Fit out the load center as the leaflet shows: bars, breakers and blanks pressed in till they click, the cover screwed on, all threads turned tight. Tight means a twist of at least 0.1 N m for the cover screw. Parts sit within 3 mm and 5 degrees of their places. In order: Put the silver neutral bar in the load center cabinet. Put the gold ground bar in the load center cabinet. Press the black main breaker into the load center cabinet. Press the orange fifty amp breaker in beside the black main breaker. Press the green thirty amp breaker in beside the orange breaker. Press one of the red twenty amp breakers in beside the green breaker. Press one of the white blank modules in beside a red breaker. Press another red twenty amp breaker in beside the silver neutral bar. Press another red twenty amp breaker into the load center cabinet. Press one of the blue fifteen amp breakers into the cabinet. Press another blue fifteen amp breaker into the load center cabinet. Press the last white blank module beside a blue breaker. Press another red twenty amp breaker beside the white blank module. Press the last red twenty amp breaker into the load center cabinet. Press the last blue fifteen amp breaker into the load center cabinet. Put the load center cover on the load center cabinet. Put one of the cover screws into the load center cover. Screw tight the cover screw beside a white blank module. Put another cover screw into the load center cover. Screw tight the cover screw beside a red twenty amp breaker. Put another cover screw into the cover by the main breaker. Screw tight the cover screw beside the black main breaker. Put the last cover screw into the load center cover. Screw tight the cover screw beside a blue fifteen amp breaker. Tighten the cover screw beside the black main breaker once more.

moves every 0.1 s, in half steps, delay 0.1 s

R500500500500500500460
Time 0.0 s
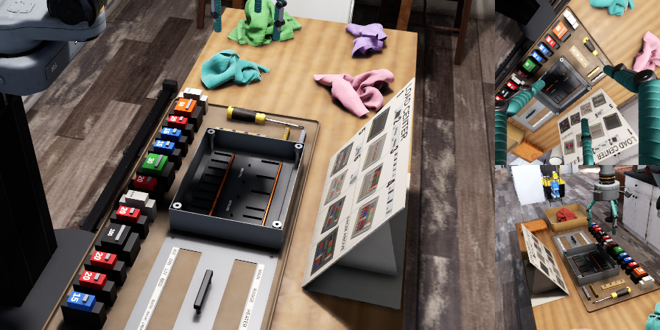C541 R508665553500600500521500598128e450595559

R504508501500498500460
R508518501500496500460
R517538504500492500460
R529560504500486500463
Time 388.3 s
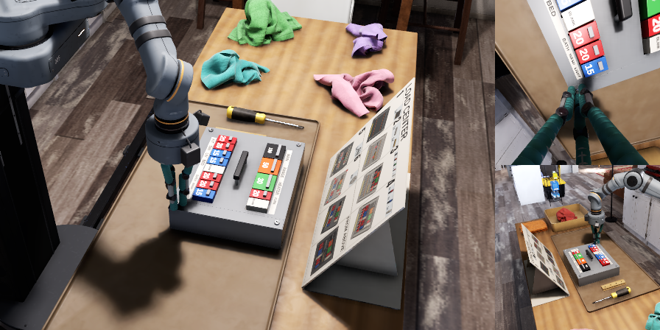C541 R473729485500600500600500504010e446627529

R496498499500620500500
R496498499500620500500
R496498499500618500500
R496498499500618502500
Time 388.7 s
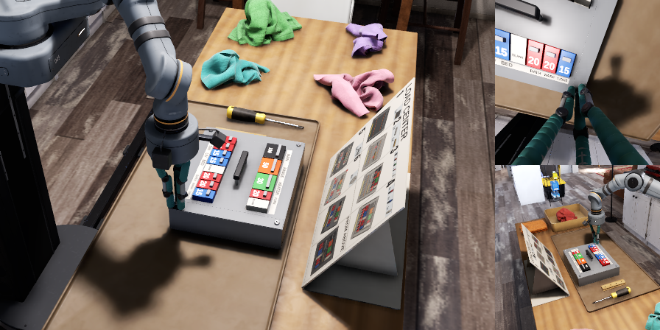C541 R473729485501600500556500417010e445629530

R496498499500620502500
R496498499500620500500
R496498499500620500500
R496498499500620502500
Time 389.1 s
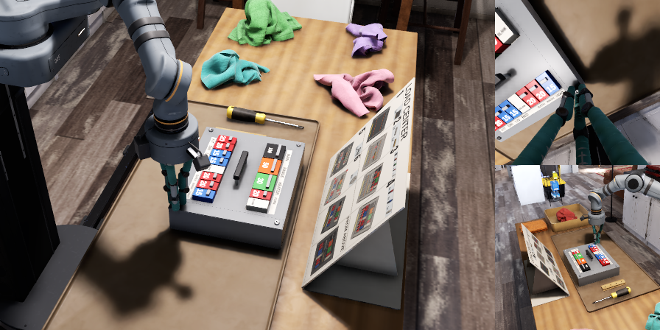C541 R473729485501600501481501402010e445631531

R496498499500618502500
R496498499500612500500
R496498499498570500500
Re495520507
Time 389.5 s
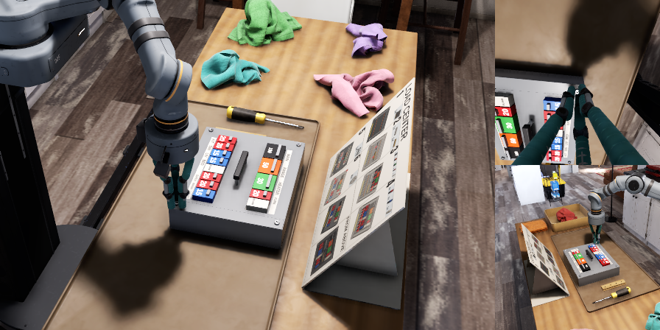C541 R473729485500600500415501447010e444632531

R496498499500504502500
hold
hold
R496498499500450500510
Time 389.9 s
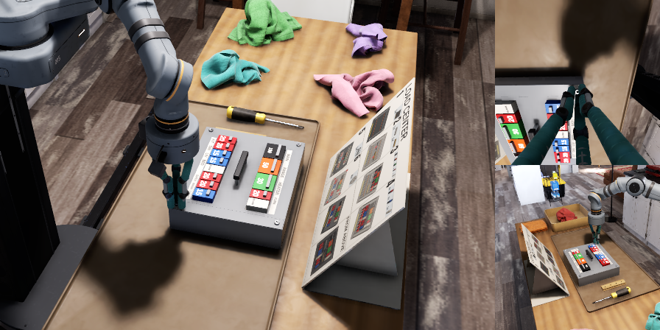C541 R473729485500600500413500451010e444635532

R496498499500400500506
R498498498500378500500
R502500500500378500500
R500500500500382502500e504492497
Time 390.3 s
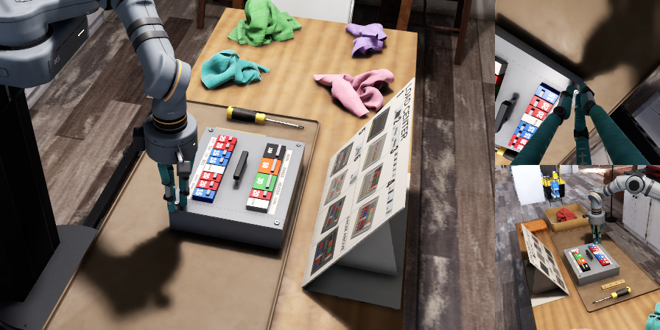C541 R472729485500600500476500403016e444632531

R500500502500382502500
R500498500500380500500
R500500500500380500500
R500500500500380500500e502492498
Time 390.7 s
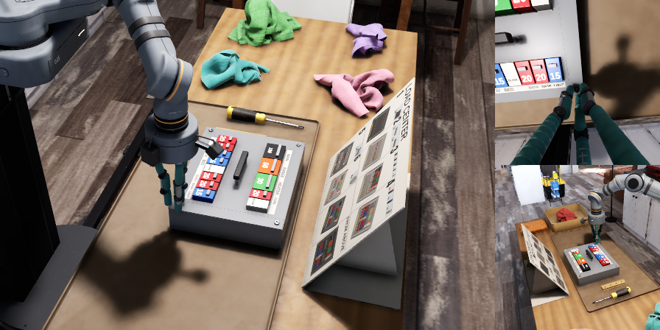C541 R472729485500600500551500414016e445630531

R500500500500382500500
R500498502502380500500
R500500500502380500500
R500500498500380500500e501494496
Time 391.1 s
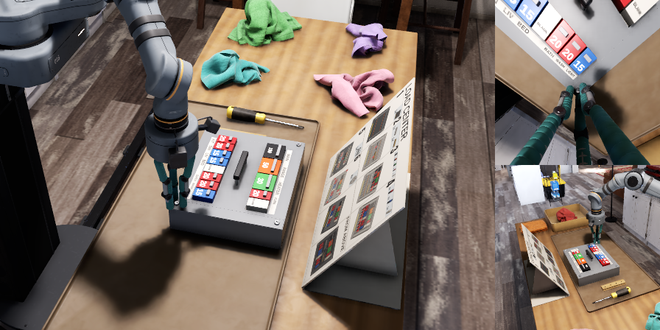C541 R472729485500600500599500487016e446628530

R500500500500382500500
R500500502500382500500
R500500500500382500500
R500500498500380500500
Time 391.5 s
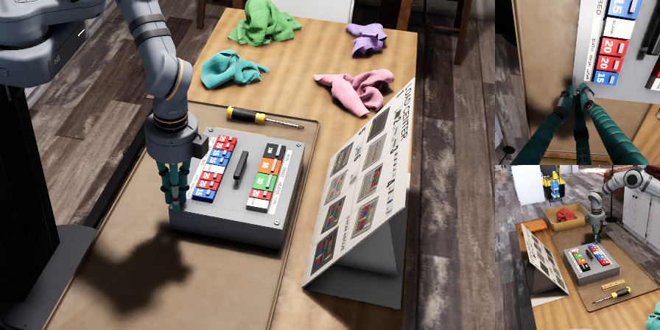C541 R472729485500600500564500576016e446625529

R500500500500380500500e501496496
R500500500500382500500
R500500502500382502500
R500500500500380502500
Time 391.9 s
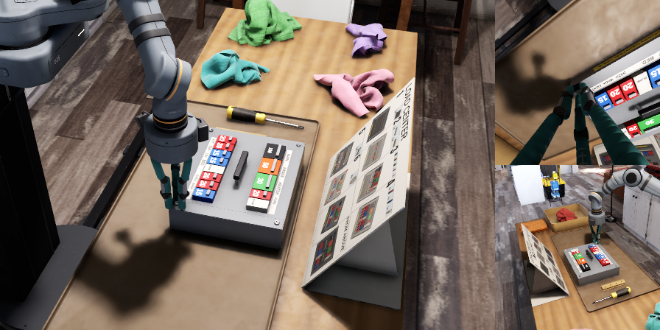C541 R472729485500600500492500600016e446624528

R500502500500380500500
R500500498500382500500e500496498
R498500500500380500500
R500500502500380500500
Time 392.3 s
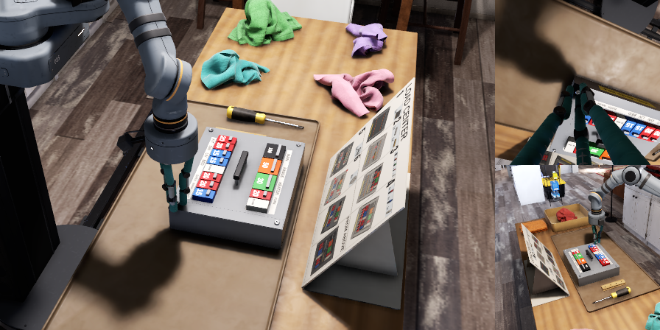C541 R472729485500600500417500556016e447622527

R502500500500388500500
R500500498500430502500
R500500498500476500500
hold
